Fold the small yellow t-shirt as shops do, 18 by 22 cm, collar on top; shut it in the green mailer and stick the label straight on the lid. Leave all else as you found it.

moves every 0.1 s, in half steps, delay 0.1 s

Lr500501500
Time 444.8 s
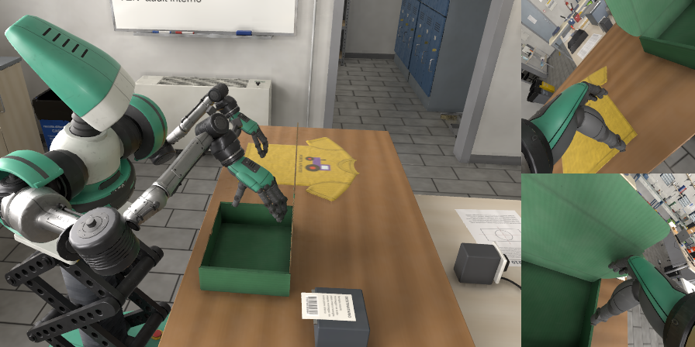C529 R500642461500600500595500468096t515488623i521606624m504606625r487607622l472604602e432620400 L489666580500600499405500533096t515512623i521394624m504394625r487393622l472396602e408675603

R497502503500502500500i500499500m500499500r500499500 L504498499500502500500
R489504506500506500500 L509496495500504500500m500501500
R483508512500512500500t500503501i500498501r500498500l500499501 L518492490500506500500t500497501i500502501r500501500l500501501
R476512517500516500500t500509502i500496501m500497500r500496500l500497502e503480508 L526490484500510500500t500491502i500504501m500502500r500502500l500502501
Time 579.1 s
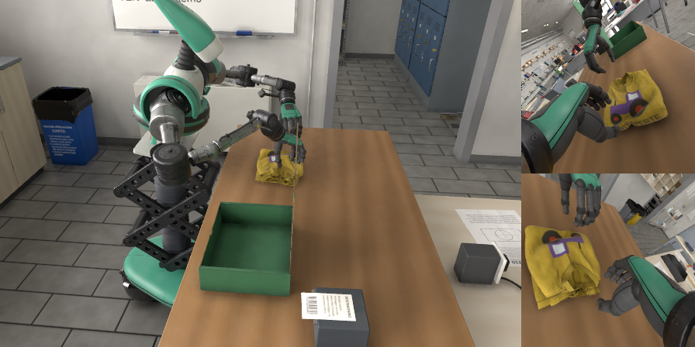C529 R525673580503600504581495559046t515516624i521577626m504577625r487578621l472580610e441641510 L526676631501596473485527595047t515484624i521422625m504422625r488421621l472419610e485647741

R514502510501512502500 L511498496508466506500
R512502511501512502500 L511498496508466506500
R513502512500512500500 L513498495508466506500
R515502512500512500500 L513500495506466506500
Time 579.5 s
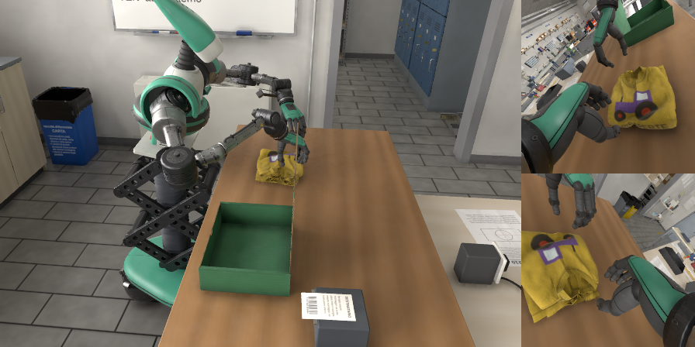C529 R528674582501600504585497552046t515516624i521577626m504577625r487578621l472580610e445644511 L528676631502598479461520590048t515484624i521422625m504422625r488421621l472419610e486645740

R514504510501512502500 L515498495506466506500
R512504511501512502500 L515498495506466506500e521494480
R512504511501512502500 L516498492506468506500
R512502511501512502500 L516498492506468506500
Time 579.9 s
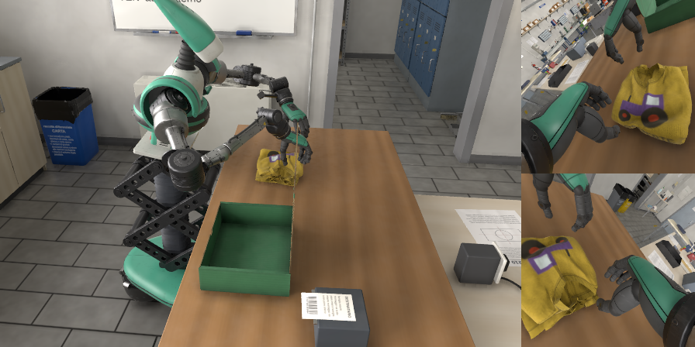C529 R531675584500600505590498544046t515516624i521577626m504577625r487578621l472580610e449647514 L531676630502599485440513579048t515485624i521422625m504422625r488421621l472419610e489645737

R512502511501512502500 L519498493508466506500t500499500r500501500l500501500
R510504511501512502500 L519498493508466506500i500501500m500501500
R510504511499512503500 L518498492508468506500
R510504509500510500500 L516498492506472504500
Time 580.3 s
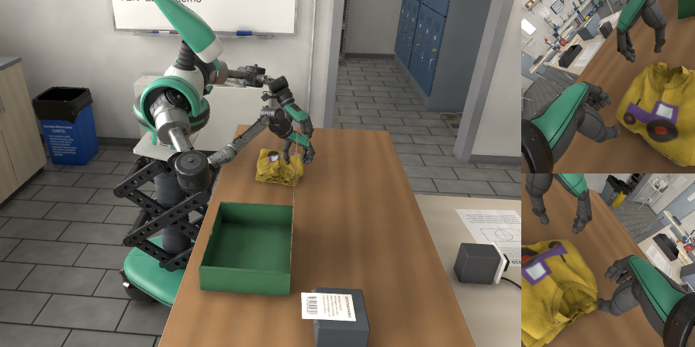C529 R533676586499600505593499536046t515516624i521577626m504577625r487578621l472580610e453650516 L535676628500600490423506563047t515484624i521422625m504422625r488422621l472420610e494645730

R507504508500510500500 L514500493506476504500
R505502507 L511500494503480503500
R504500505500504500500 L507500495503486503500
L504500499
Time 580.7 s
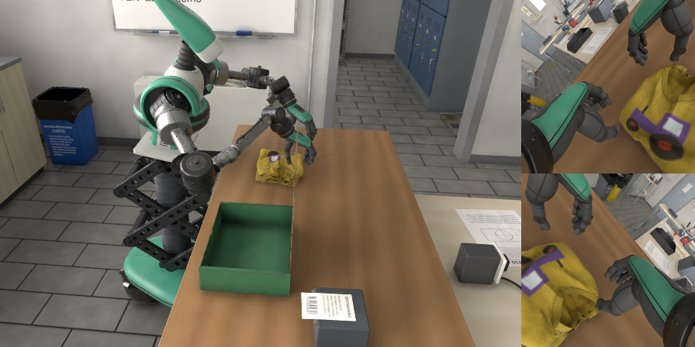C529 R535677588499600505595500530046t515516624i521577626m504577625r487578621l472580610e456652518 L538676627498600494412501548046t515484624i521423625m504423625r488422621l472420610e498645724

hold
R498500501 L500498500
hold
R500500500501500502500 Lt500499500
R501502504 L501502497
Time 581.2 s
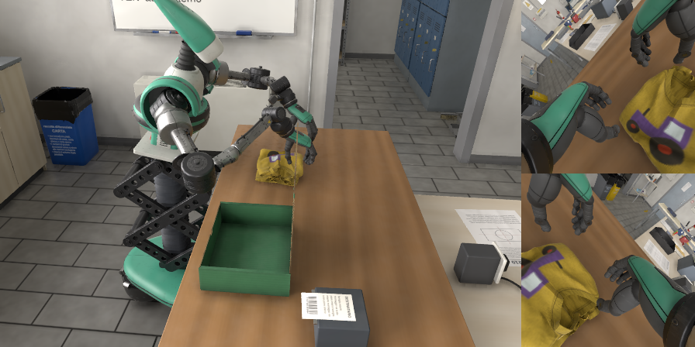C529 R535677589499600505596500529046t515516624i521577626m504577625r487578621l472580610e456652518 L539676627498600495411500546046t515484624i521423625m504423625r488422621l472420610e499644723

R505506509503500503500t500501500i500499500r500499500l500499500 L503506497499500503500r500501500
R507510514504500505500m500499500 L506512494496500506500t500495500i500502500m500501500
R510514518505500507500t500502500i500498500m500498500r500498500 L507514491494500508500t500499500m500502500l500501500
R514518521507500508500t500505500i500497500l500499500 L509520488493500511500t500496500i500502500m500501500r500501500
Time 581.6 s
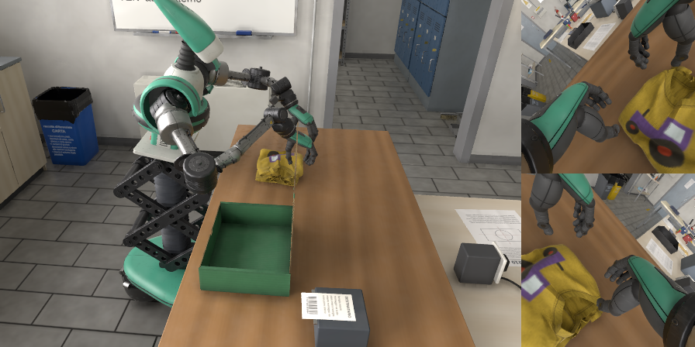C529 R536678590496600507596502529045t515517624i521576626m504577625r487577621l472579610e458653519 L539678626496600494411499546044t515482624i521423625m504423625r488423621l472420610e499645723

R513524519510500509500t500502500i500499500 L507524489493500511500t500501500m500501500l501502500
R509526514507500508500t500504500i500497500m500499500l500498500 L504528492495502510500
R505528507504500505500t500499500i500501500 L501528496e498506501
R501528504503500503500 L499530498499500503500
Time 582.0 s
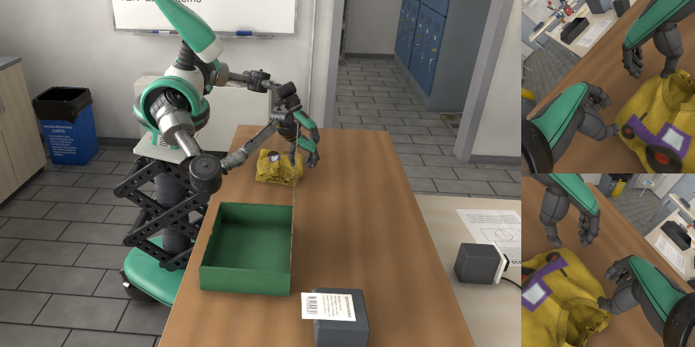C529 R538683594490599512595506530040t515520624i521574626m504575625r487576621l472578610e461656523 L541682624488599490412494547041t515481624i521425625m504424625r488424621l473422610e499648721

R499530503i500501500r500499500 L499532498r500501500
R501526502 L499532498m500501500
R500524500 L500528500
R500518500 L500520500
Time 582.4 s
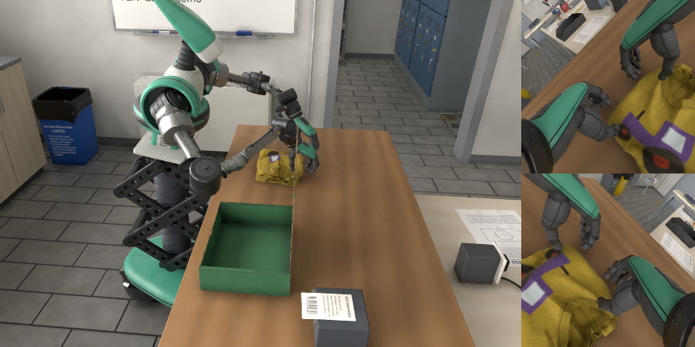C529 R539689595488598514595507530040t515519624i521575626m504574625r487575621l472577610e460658523 L540689623487599489412493547042t515481624i521425625m504425625r488424621l473422610e498650721

R500512500 L500516500
R500506500
Lt499500500
hold
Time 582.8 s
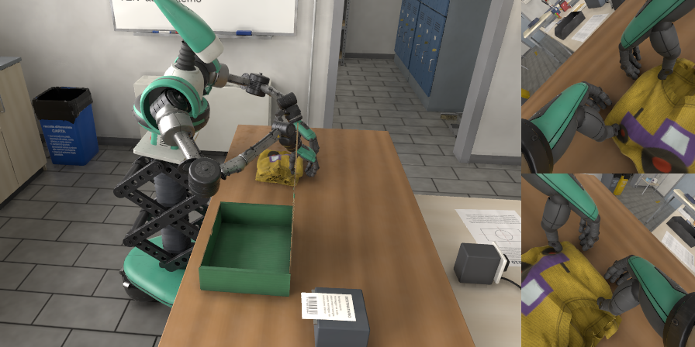C529 R539692595489598514595507530040t515519624i521575626m504574625r487575621l472577610e460659523 L541692623487599489412493547041t516481624i521425625m504425625r488425621l473422610e498651721

hold
R498502501 L500502500
R498506501 L500506500
hold
hold
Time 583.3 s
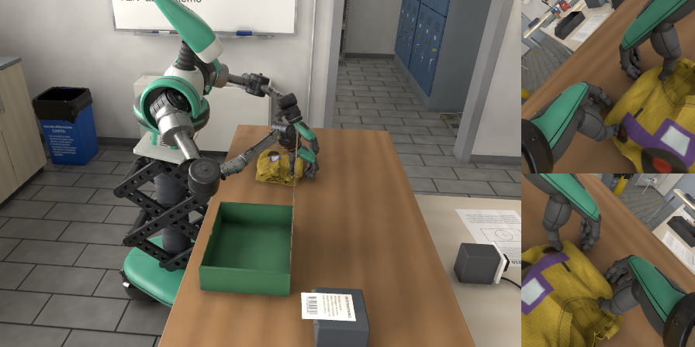C529 R539693595489598513595507530040t515519624i521575626m504574625r487575621l472577610e459659523 L541693623487599489412493547041t515481624i521425625m504425625r488425621l473422610e497651721

hold
R500502500 L500502500
R500504500 L500506500
hold
hold
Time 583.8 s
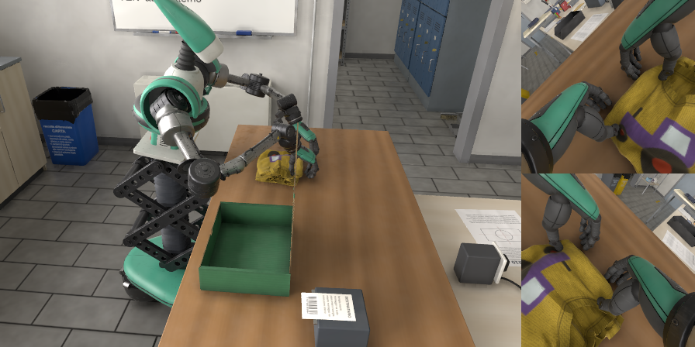C529 R539693595489598513595507530040t515519624i521575626m504574625r487575621l472577610e459659523 L541694623487599489412493547041t515481624i521425625m504425625r488425621l473422610e497652721

R500500500
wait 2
R500502500 L501504502
R500504500 L501506502
R500504500
hold
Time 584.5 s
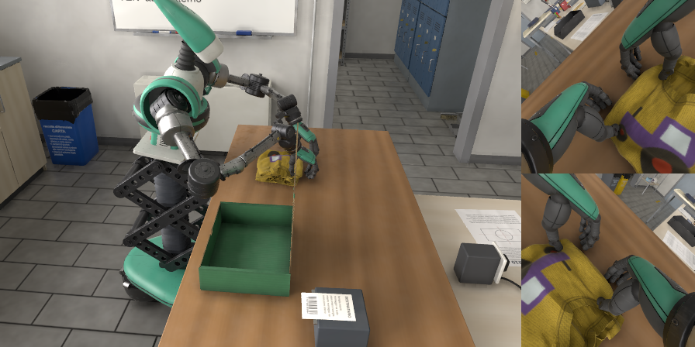C529 R539694595489598513595507530040t515519624i521575626m504574625r487575621l472577610e459659523 L541694623487599489412493547041t515481624i521425625m504425625r488425621l473422610e497652721

Rt499500501
hold
Lt499499501
hold
R500502500
R500504500e499494496
R500506500t499500499
R499506498 Lt499500499
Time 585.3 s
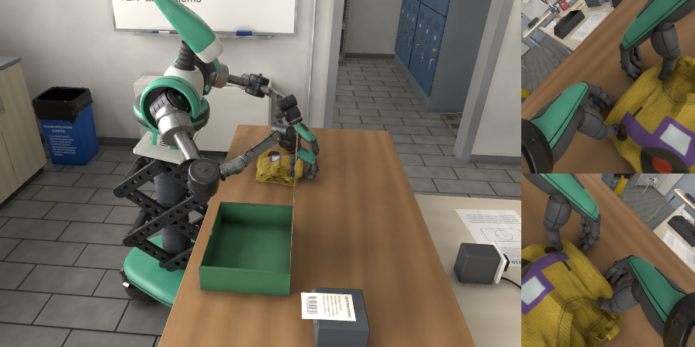C529 R539694595489598513595507530040t515519625i521575626m504574625r487575621l472577610e459659523 L541694623487599489412493547041t515481625i521425625m504425625r488425621l473422610e497652721

hold
hold
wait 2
R497506499t500502500i500497500m500498501r500498500l500499500 L498502501t499497500i500502500m500502500r500502500l500501500
R495506498t500505499i500496499m500499500r500494500l500494500 L496502501t500495499m500501500r500506500l500506500
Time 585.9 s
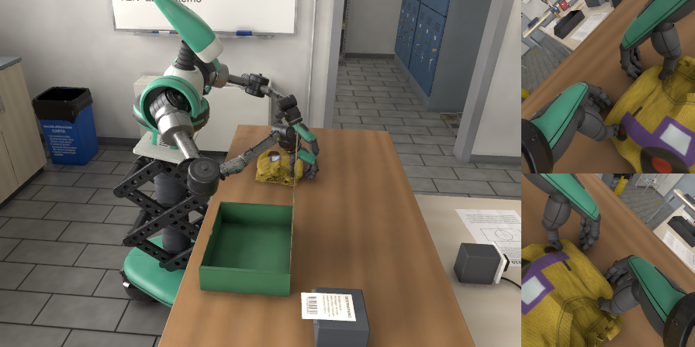C529 R539694595489598513595506530040t515519624i521575626m504574625r487575621l472577610e459659523 L541694623487599489412493547041t515481624i521425625m504425625r488425621l473422610e497652721

Rt501519496i499489498m500495499 L496502501t501481496i500509499m500505499
R495506498t502525493i499487497m500493498r500495500l500494500 L496502501t500497500i500503500m500504500r500503500l500502500
R495504498t503533488i499483495m500490497 L496502501t500499501i500504500m500504500r500503500l500504500
Rt504531485i500482494m500488497r500496500l500496500 Lt499502502i500503501m500504501r500504500
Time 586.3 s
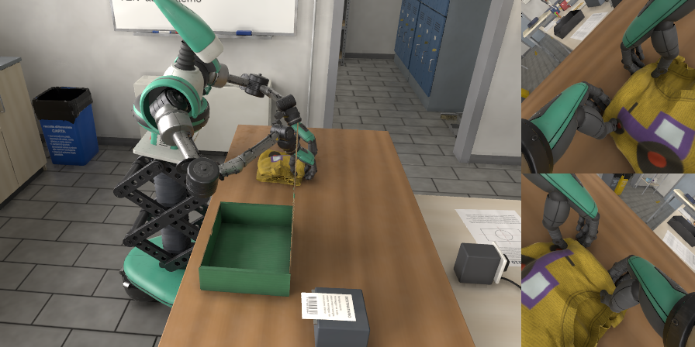C529 R538694594489599513595507530013t517538620i520563623m504569624r487569621l472571610e458659523 L540695624487599489412493547026t516471623i521431625m504430625r488430621l473427610e497652722

R496502499t503523489i500485495m500490498r500494500l500495500 L496502501m500504500r500504500
R496502499i500483494m500492498r500494500l500494500 L496502501t499498500i500504500m500505500r500504500l500505500
R496502499t502521489i499481493m500491498r500495500l500495499 L496502501t500497501i500505500m500505500r500504500l500505500
R496502499t502521488i499479492m500490497r500495500l501495499 L496502501t500494499i500505499m500502500r500505500l500506500
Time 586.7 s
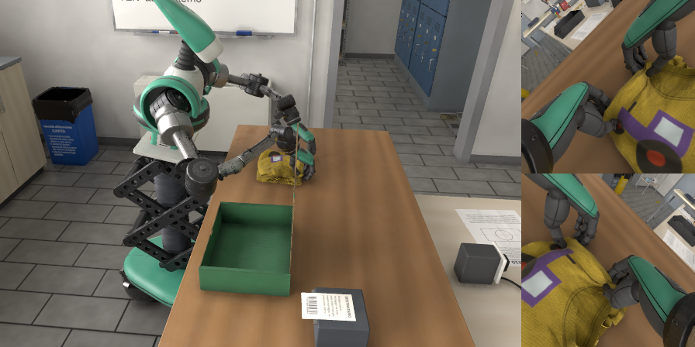C529 R537694594489598513595507530001t518547618i521562624m504563623r488563621l472565610e458658522 L539695624487599489412493547020t515470624i521435626m504435625r488435621l473432610e497652722

Rt502522488 L497502503t502478492i499514496m500505498r500505500l500505500
R497502499t503523487i499478492m501489497r500497500l500497500 L497502503t504463481i499522491m500511495r500506500l500505500
R497502499i498477491r500498500 L498502501t505464480i499521491m500511495
R495502498t503524486m501489496r500498500l500498500 L498500501t504471484
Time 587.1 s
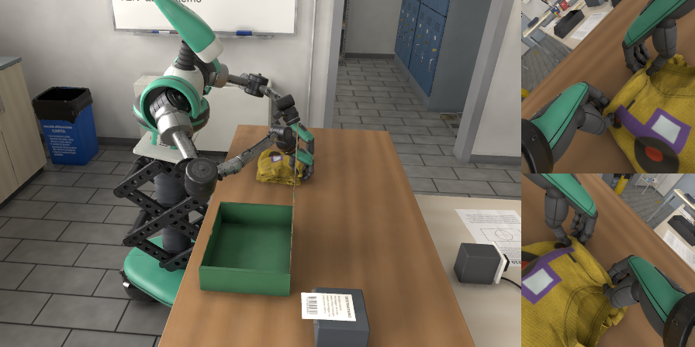C529 R537694594489598513595507530000t518546619i521562625m504562624r488558621l472560609e457658522 L538695624487599489412493547000t515457620i521442624m504442623r488441621l472439610e496652723

Rt503525485i500476490m500489495r500498500l500498500 L498500501i499520491m501507497l500502500
Rm500489496 L498500501t505472484i499522491m501508498r500502500l500503500
R497502499 L498502501t505472483m501509497
Rr500499500l500499500 Li496523490r500503500l500503500
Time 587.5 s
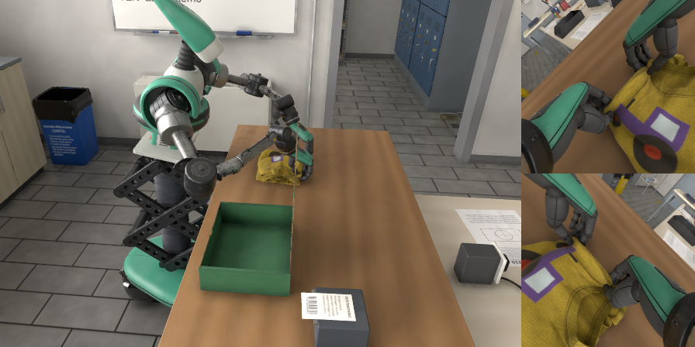C529 R536694594489598514595507530000t516546619i516562625m504560624r488556621l472558609e457658521 L538695624487599489412494547000t516453620i524441625m504441624r488444621l472442610e496652723

Rt504526485i504476490m500489495 Lt505473484i495523490m501511496r500503500
R500502500i504475490 Ll500502500
Rm501488495r500499500l500499500 Lt506472483i497524489
Rt504526485 Li499526489m500512495r500501500l500502500
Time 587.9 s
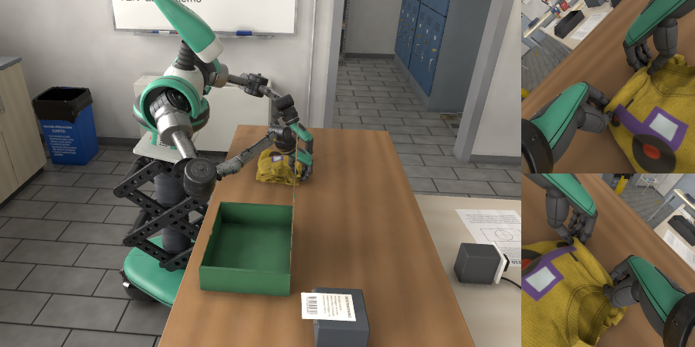C529 R536694594489598514595507530000t516546619i516562625m504560625r488555621l472557609e457658521 L538695624487599489412494547000t514453620i521441626m504442625r488447621l472445610e496652723

Rt504527484r500499500 Lr500501500
Ri503474489l500499500 Lt506471483
Rm500488495r500499500 Lt506470482i498526488m501512495r500502500
Ll500501499
hold
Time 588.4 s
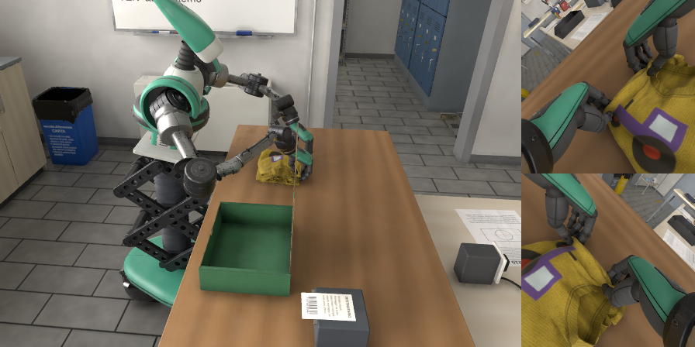C529 R536694594489598513595507530000t519546620i522562626m504560625r488554621l472556609e457658521 L538695624487599489412494547000t514453620i521441626m503442625r488448622l472446610e496652723

Rm501487495 Li498527487m502513494
Lt507470481
R500500500t501528483r500499500l500499500 L501500502m501513494
R498496501 L498496501
R496488501i497473489 L498488501
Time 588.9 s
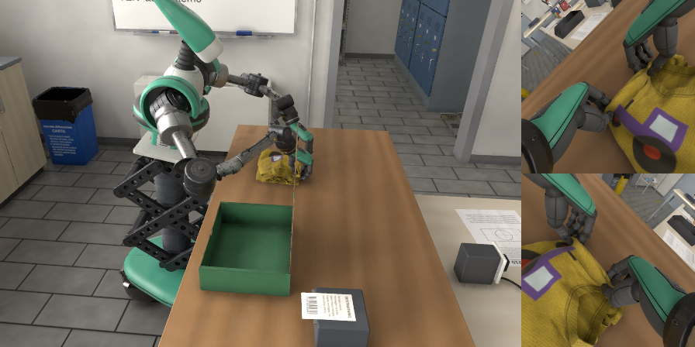C529 R536694594489598513595507530000t520546620i523562626m505559625r488554621l472556609e457658521 L538694625487599489412494547000t515453620i523441626m505442625r488449621l472447609e496652723

R496480501 L496480499
R496472499t500524487i498475490m499489495 L494472500l500501500
R494466500t501519491i501479492m499491496r500499500l500499500 L492464501
R492462501t500511496i503484495m500493497 L492462501
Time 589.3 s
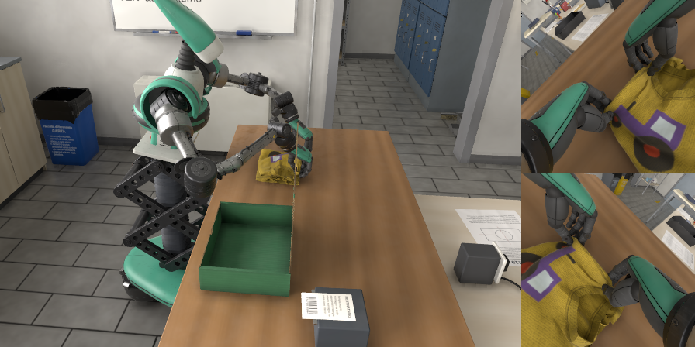C529 R535691594489598513595507530000t517546620i517561626m505559625r488553621l472555609e457657521 L537691625487599489412494547000t515453620i523441626m503444625r488449621l472447609e496651723

R489462500t500510496 L490460501e506480504
R487462500 L487462500e506480504
R487462500 L487462500
R488464502 L487464500
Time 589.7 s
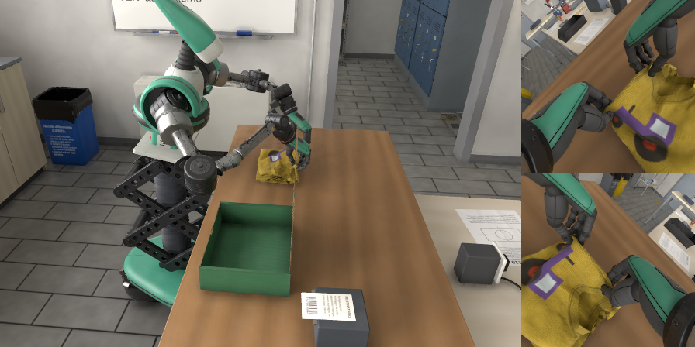C529 R533683594489598514595507530000t519545621i520561626m504559626r488552621l472554609e457655520 L535683625487599489412494546000t515453620i523441626m503444625r488449621l472448609e497648724

R488468502 L487466500
R490474501 L488474502t506470481
R492480501 L490480501
R494486500 L494486500
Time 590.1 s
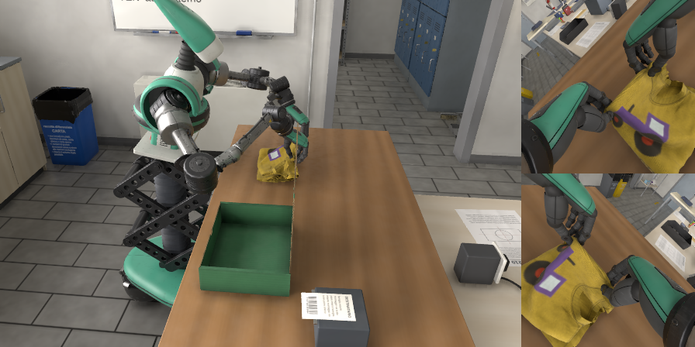C529 R531676594489598513595507530000t519544621i520561626m504559626r488552621l472554609e458653519 L533677625487599489412494547000t515453620i523442626m503444625r488449621l472448609e498645724

Lr500501500
R498498501
hold
hold
hold
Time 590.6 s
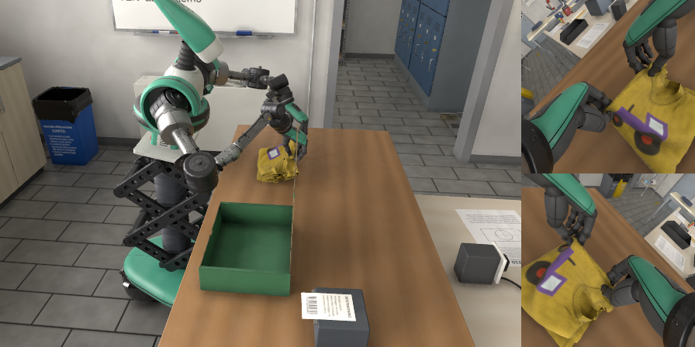C529 R530675594489598514595507530000t519544621i520561626m504559626r488552621l472554609e458652519 L532675625487599489412493547000t515453620i523442626m503444625r488450621l472448609e498645724

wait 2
R496494499 L496494501
R492486501499500498500 L490486501
R485476501 L484476501499500498500
R480470503499500498500 L479470501
R477464502499500498500 L477462502499500498500
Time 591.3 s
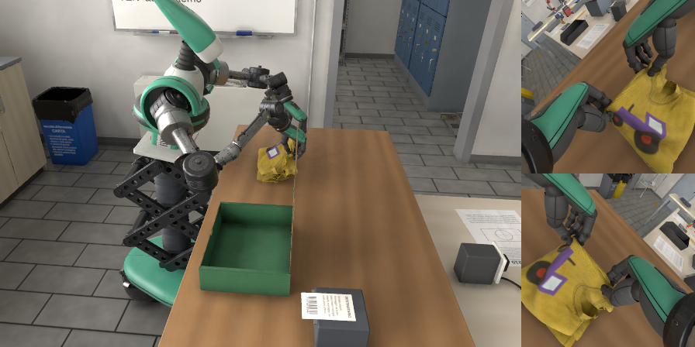C529 R528672594489599513595506530000t519544621i520561626m504559626r488552621l472554609e458651519 L530672625487599489412494547000t515453620i523442626m503444625r488450621l472448609e498644724

R477458502499500498500 L477456502499500498500
R477454502499500498500 L478454503501500496500
R482452502499500496500 L480452503
R486452503501500496500 L484452501499500496500e506474500
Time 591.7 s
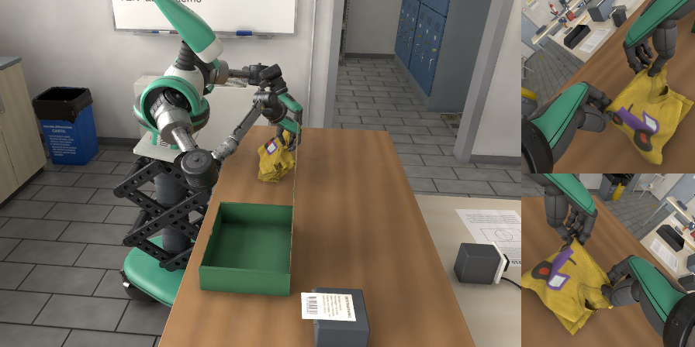C529 R524664595491599513595505530000t519544621i520561626m504559626r488552621l472554609e458649518 L526664626490599489412496547000t515453620i523442626m503444625r488450621l472448609e499641724

R489450504501500496500e510480499 L486450503499500496500
R489448504501500496500 L489448504501500496500
R489446506498500494500 L489446506501500496500
R492448507500500494500 L492448507500500494500
